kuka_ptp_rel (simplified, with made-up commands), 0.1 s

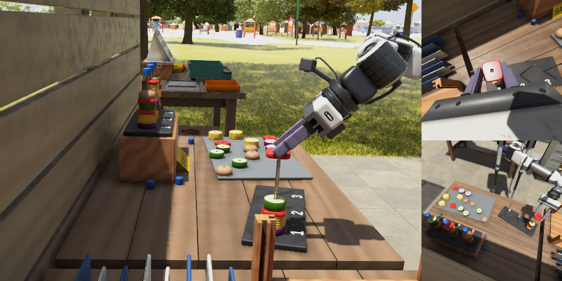R joints 22 105 -96 75 -119 84 86, 957 87 183, 61 -37 -71, -51 -86 0, 41. Torso joints 569. Base. Camera 1359 780 403, -34 -90 -26, -94 34 3

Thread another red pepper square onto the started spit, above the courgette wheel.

PTP_REL {A1 -0.01, A2 -0.34, A3 -0.27, A4 0.05, A5 -0.29, A6 -0.25, A7 0.25}
GRIP(38.3)
